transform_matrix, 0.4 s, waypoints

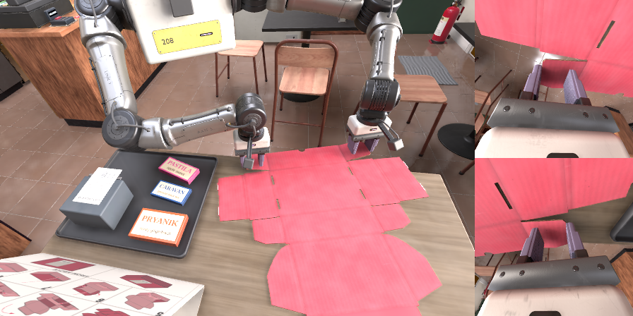R 431 98 898, 0 -3 -100, -15 -99 3, 41. L 478 423 899, 0 3 -100, -15 -99 -3, 41. Camera 917 -16 1434, -68 10 -72, 23 97 -8
right matrix: 0.988 -0.154 -0.003 0.431 -0.154 -0.988 -0.029 0.098 0.002 0.029 -1.000 0.898; gripper: 0.041
left matrix: 0.989 -0.148 0.005 0.478 -0.148 -0.989 0.028 0.423 0.001 -0.029 -1.000 0.899; gripper: 0.041

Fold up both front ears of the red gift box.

right matrix: 0.987 -0.158 -0.014 0.426 -0.158 -0.983 -0.094 0.112 0.001 0.095 -0.995 0.911; gripper: 0.040
left matrix: 0.988 -0.154 0.016 0.473 -0.155 -0.983 0.096 0.408 0.001 -0.098 -0.995 0.911; gripper: 0.040
